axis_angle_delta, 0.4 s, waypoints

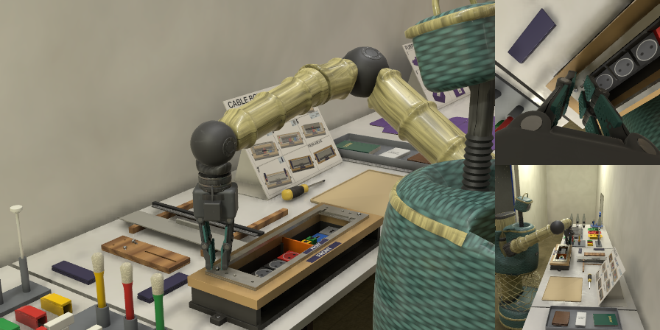R 454 244 101, 0 0 -100, -68 -73 0, 17. Base. Camera -621 964 698, 77 -57 -30, -60 -80 -2

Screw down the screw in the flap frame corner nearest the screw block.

position: 0.2 0.9 -0.2; rotation: 0.00 0.00 1.00 48.9
base: 0.1 0.0 0.0
